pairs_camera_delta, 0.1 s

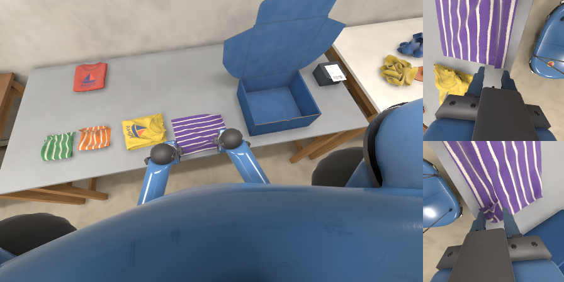R 42 4 811, -12 5 99, 1 -100 5, 40. L -162 50 794, 0 3 100, 17 99 -3, 40. Base. Camera 1594, 0 -40 -92

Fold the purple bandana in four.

R: position x=+5 y=-10 z=-3 rotation rx=-5.0 ry=+1.3 rz=-3.3 | L: position x=+0 y=-11 z=-3 rotation rx=-5.5 ry=+0.0 rz=+0.0 | base forward=+0 left=+0 turn_left=+0.0
